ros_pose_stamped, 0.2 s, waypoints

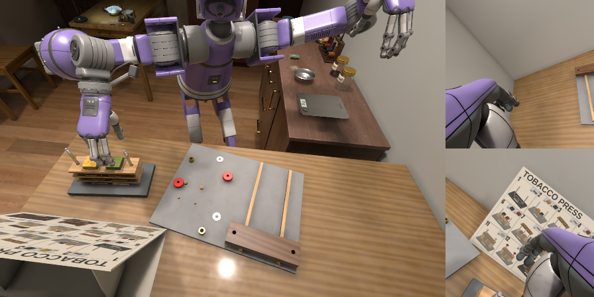R 422 -375 1010, 0 1 -100, 94 -33 0, 72, tips 15 3 125, 24 91 125, 7 90 125, -10 40 65. L 419 300 1215, 0 0 -100, -100 0 0, 96, tips 15 12 123, 21 -106 124, 4 -106 125, -13 -107 122. Base. Camera 837 -228 1438, -61 22 -76, 29 96 4
right_pose: {position: {x: 0.4220, y: -0.3746, z: 1.0104}, orientation: {x: -0.816, y: -0.578, z: -0.002, w: 0.003}}
right_gripper: {position: 0.0723}
right_thumb: {thumb_x: 0.0150, thumb_y: 0.0032, thumb_z: 0.1245}
right_index: {index_x: 0.0240, index_y: 0.0907, index_z: 0.1254}
right_middle: {middle_x: 0.0066, middle_y: 0.0904, middle_z: 0.1254}
right_ring: {ring_x: -0.0098, ring_y: 0.0401, ring_z: 0.0648}
left_pose: {position: {x: 0.4188, y: 0.2999, z: 1.2150}, orientation: {x: -0.708, y: 0.706, z: 0.000, w: 0.001}}
left_gripper: {position: 0.0960}
left_thumb: {thumb_x: 0.0151, thumb_y: 0.0120, thumb_z: 0.1231}
left_index: {index_x: 0.0211, index_y: -0.1057, index_z: 0.1242}
left_middle: {middle_x: 0.0040, middle_y: -0.1062, middle_z: 0.1253}
left_ring: {ring_x: -0.0125, ring_y: -0.1069, ring_z: 0.1215}
base: {forward: 0.0000, left: 0.0000, turn_left: 0.000}

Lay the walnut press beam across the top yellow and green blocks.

right_pose: {position: {x: 0.4568, y: -0.3367, z: 1.0102}, orientation: {x: -0.824, y: -0.566, z: -0.002, w: 0.003}}
right_gripper: {position: 0.0724}
right_thumb: {thumb_x: 0.0151, thumb_y: 0.0026, thumb_z: 0.1245}
right_index: {index_x: 0.0240, index_y: 0.0910, index_z: 0.1254}
right_middle: {middle_x: 0.0065, middle_y: 0.0898, middle_z: 0.1253}
right_ring: {ring_x: -0.0098, ring_y: 0.0402, ring_z: 0.0651}
left_pose: {position: {x: 0.4190, y: 0.3001, z: 1.2149}, orientation: {x: -0.708, y: 0.707, z: 0.000, w: 0.000}}
base: {forward: -0.0001, left: 0.0000, turn_left: 0.000}
